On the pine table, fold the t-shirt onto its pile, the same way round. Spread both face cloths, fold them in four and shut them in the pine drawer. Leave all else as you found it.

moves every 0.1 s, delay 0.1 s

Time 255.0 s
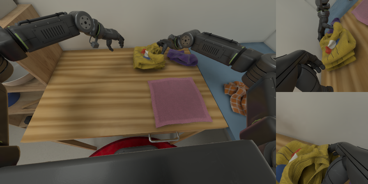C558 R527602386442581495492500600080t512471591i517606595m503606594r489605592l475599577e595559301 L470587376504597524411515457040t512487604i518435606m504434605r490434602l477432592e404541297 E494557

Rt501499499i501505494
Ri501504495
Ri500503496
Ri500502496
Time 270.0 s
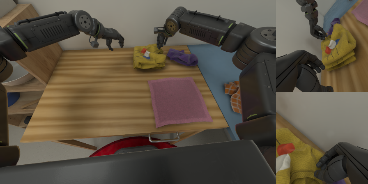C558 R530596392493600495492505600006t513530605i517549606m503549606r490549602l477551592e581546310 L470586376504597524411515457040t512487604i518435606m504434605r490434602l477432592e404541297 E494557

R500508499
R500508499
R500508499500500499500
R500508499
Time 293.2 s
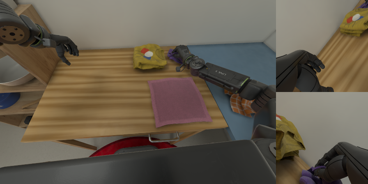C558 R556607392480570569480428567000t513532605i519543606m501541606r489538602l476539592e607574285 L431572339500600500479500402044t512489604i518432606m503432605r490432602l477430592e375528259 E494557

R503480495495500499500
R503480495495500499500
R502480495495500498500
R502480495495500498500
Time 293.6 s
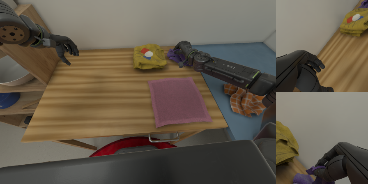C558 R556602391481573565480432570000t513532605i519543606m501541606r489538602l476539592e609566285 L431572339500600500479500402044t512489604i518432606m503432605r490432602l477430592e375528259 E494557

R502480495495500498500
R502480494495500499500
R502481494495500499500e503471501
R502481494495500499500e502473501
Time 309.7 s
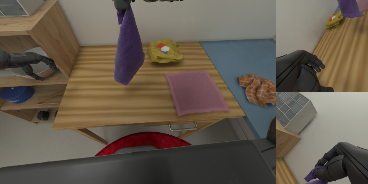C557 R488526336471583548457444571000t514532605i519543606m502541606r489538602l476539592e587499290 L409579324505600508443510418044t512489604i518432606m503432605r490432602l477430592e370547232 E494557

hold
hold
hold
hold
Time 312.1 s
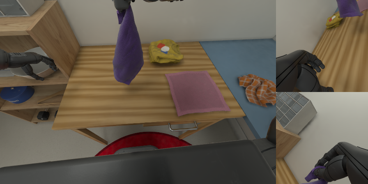C557 R488526336471583548457444571000t514532605i519543606m502541606r489538602l476539592e587499290 L409579324505600508443510418044t512489604i518432606m503432605r490432602l477430592e370547232 E494557

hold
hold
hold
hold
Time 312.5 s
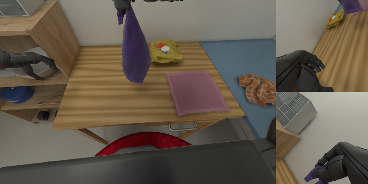C557 R488526336471583548457444571000t514532605i519543606m502541606r489538602l476539592e587499290 L409579324505600508443510418044t512489604i518432606m503432605r490432602l477430592e370547232 E494557

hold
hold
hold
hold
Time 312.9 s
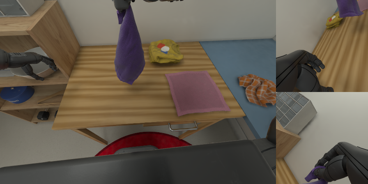C557 R488526336471583548457444571000t514532605i519543606m502541606r489538602l476539592e587499290 L409579324505600508443510418044t512489604i518432606m503432605r490432602l477430592e370547232 E494557

R500500500500499500500
R498500502
R496499505500497500500
R494499507500496500500
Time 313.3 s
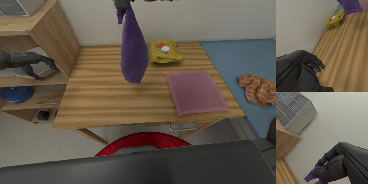C557 R488526336471583548457444571000t514532605i519543606m502541606r489538602l476539592e587499290 L409579324505600508443510418044t512489604i518432606m503432605r490432602l477430592e370547232 E494557

R492498509500495500500
R490498511500495500500
R489497512500494500500
R488498513500494500500
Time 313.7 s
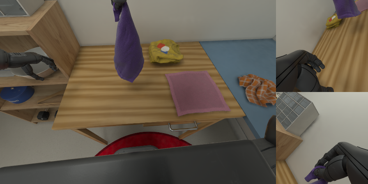C557 R485526339469583546453444569000t514532605i519543606m502541605r489538602l476539592e585500292 L409579324505600508443510418044t512489604i518432606m503432605r490432602l477430592e370547232 E494557

R488498513500493500500
R488499513500494500500
R489498512500494500500
R488498512500494500500
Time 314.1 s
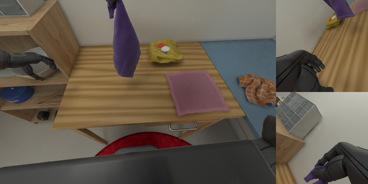C557 R481525344466583543448445565000t514532605i519543606m502541605r489538602l476539592e583501295 L409579324505600508443510418044t512489604i518432606m503432605r490432602l477430592e370547232 E494557

R488499512499494500500e489500506
R488499513499494500500e488500506
R488499513500494500500e488500506
R488499513500493500500e488501507
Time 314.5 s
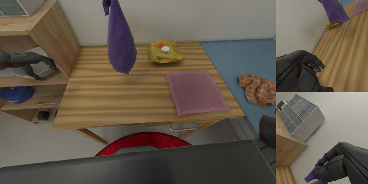C557 R477524348464584541444446562000t514532605i519543606m502541605r489538602l476539592e579501297 L409579324505600508443510418044t512489604i518432606m503432605r490432602l477430592e370547232 E494557

R489500513500494500500
R489500513500494500500
R489500513500494500500
R488500512500494500500
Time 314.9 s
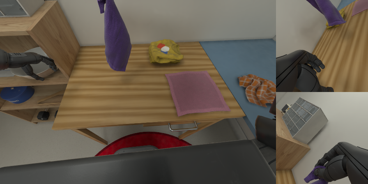C558 R470527351461584537439446558000t514532605i519543606m502541605r489538602l476539592e573505297 L407581323505600508443510418044t512489604i518432606m503432605r490432602l477430592e368550231 E494557

R488500512500494500500
R488500512500494500500
R488500513500494500500
R488500513499494500500
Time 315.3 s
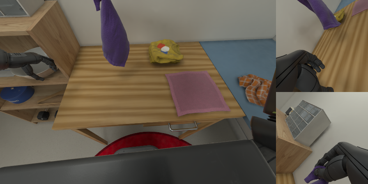C558 R465527356459585534435447554000t514532605i519543606m502540605r489538602l476539592e568506300 L407581323505600508443510418044t512489604i518432606m503432605r490432602l477430592e368550231 E494557

R488501513499494500500
R489501512500494500500
R488502512500494499500
R488501512500494499500
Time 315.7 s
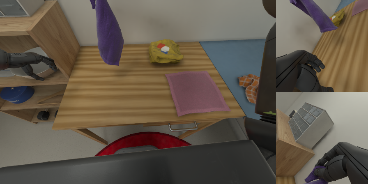C558 R461527360458585530431448550000t514532605i519543606m502540605r489538602l476539592e564510304 L407581323505600508443510418044t512489604i518432606m503432605r490432602l477430592e368550231 E494557

R488502513500494499500
R489502513500494500500
R489503513500495500500
R489503513500495500500
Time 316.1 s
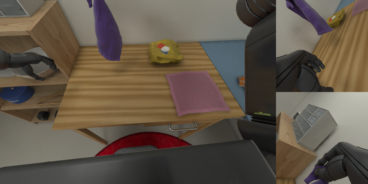C558 R457527364457586527427449546000t514532605i519543606m502540605r489538602l476539592e558516309 L407581322505600508443510418044t512489604i518432606m503432605r490432602l477430592e368550231 E494557

R488503512500495499500
R488504512500494499500
R488504513500494499500
R488504513500494499500
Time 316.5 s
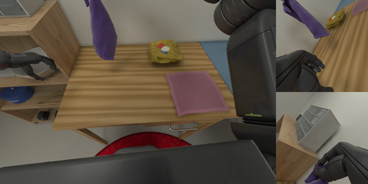C558 R453528369456586524424450541000t514532605i519543606m502540605r489538602l476539592e551521312 L407581322505600508443510418044t512489604i518432606m503432605r490432602l477430592e368550231 E494557

R488505513499495499500
R489504512499495499500
R490504511500496499500
R491504509500496500500
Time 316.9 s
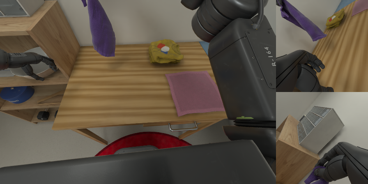C558 R448529374456587520420451536000t514532605i519543606m502540605r489538602l476539592e541526313 L407581322505600508443510418044t512489604i518432606m503432605r490432602l477430592e368550231 E494557

R494504507500497500500
R496503504500498500500
hold
R500501499
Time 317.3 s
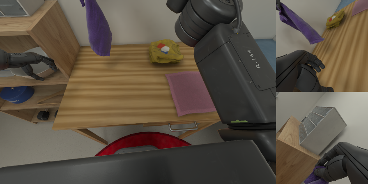C557 R448528379456588518419452533000t514532605i519543606m502540605r489538602l476539592e535526314 L409580325505600508443510419044t512489604i518432606m503432605r490432602l477430592e370548233 E494557

hold
hold
hold
hold
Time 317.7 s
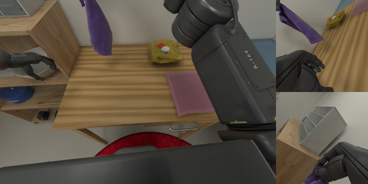C557 R447528379456588518419452533000t514532605i519543606m502540605r489538602l476539592e533526313 L409580325505600508443510419044t512489604i518432606m503432605r490432602l477430592e370548233 E494557

hold
R502500497
hold
hold
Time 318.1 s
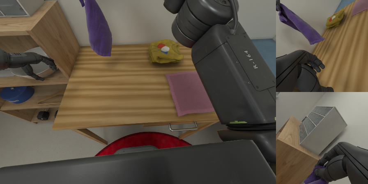C557 R447528379456588518419452533000t514532605i519543606m502540605r489538602l476539592e534526313 L409580325505600508443510419044t512489604i518432606m503432605r490432602l477430592e370548233 E494557

hold
hold
hold
hold
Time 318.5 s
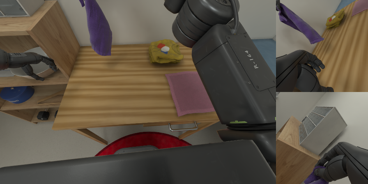C557 R447528379456588518419452533000t514532605i519543606m502540605r489538602l476539592e534526313 L409580325505600508443510419044t512489604i518432606m503432605r490432602l477430592e370548233 E494557

hold
hold
hold
hold
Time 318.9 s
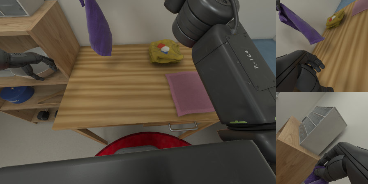C557 R447528379456588518419452533000t514532605i519543606m502540605r489538602l476539592e534526313 L409580325505600508443510419044t512489604i518432606m503432605r490432602l477430592e370548233 E494557

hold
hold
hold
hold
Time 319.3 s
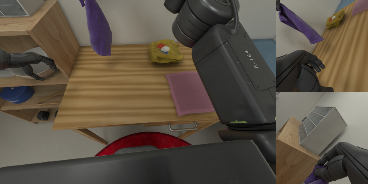C557 R447528379456588518419452533000t514532605i519543606m502540605r489538602l476539592e534526313 L409580325505600508443510419044t512489604i518432606m503432605r490432602l477430592e370548233 E494557

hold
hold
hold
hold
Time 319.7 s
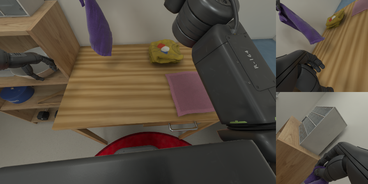C557 R447528379456588518419452533000t514532605i519543606m502540605r489538602l476539592e534526313 L409580325505600508443510419044t512489604i518432606m503432605r490432602l477430592e370548233 E494557

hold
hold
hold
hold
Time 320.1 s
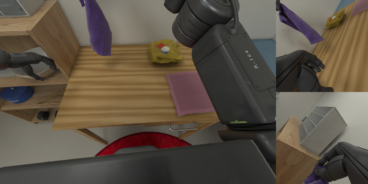C557 R447528379456588518419452533000t514532605i519543606m502540605r489538602l476539592e534526313 L409580325505600508443510419044t512489604i518432606m503432605r490432602l477430592e370548233 E494557

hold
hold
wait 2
R502503498
R502506497
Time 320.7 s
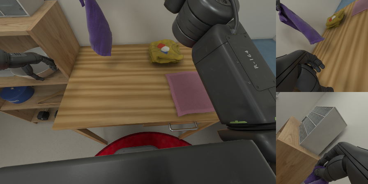C557 R447528379456588518419452533000t514532605i519543606m502540605r489538602l476539592e534526313 L409580325505600508443510419044t512489604i518432606m503432605r490432602l477430592e370548233 E494557

R502510497500499500500
R503514497
R503517497
R504520496
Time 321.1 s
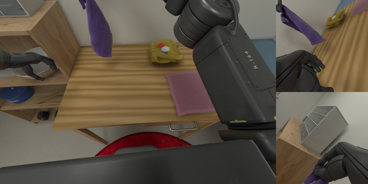C557 R447531379455588518419452533000t514532605i519543606m502540605r489538602l476539592e535528314 L409580325506600508443510419044t512489604i518432606m503432605r490432602l477430592e370548233 E494557

R505522495e514506504
R505522494
R506521494
R506521494
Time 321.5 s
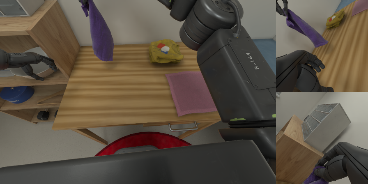C557 R447539377455588517418452531000t514533605i519543606m502540605r489538602l476539592e540532316 L409581323505600508444510418044t512489604i518432606m503432605r490432602l477430592e371549230 E494557

R506520494
R506520494
R507519493
R508517492
